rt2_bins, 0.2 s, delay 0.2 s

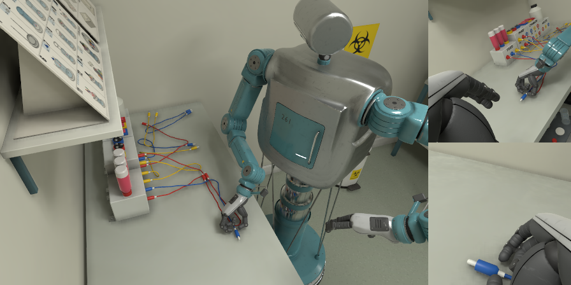R 408 10 6, 21 48 -85, 91 -41 0, 11, tips 17 28 106, 18 66 108, 7 43 74. L 292 327 250, -18 -34 -92, -64 75 -15, 96, tips 15 12 123, 21 -106 124, 4 -106 125. Base. Camera 900 455 978, -51 -58 -64, -75 66 0

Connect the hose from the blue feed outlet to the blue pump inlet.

0 128 129 126 128 128 128 225 128 128 128 128 128 128 128 128 128 128 128 128 128 128 128 0 128 128 128 128 128 128 128 128 128 128 128 128
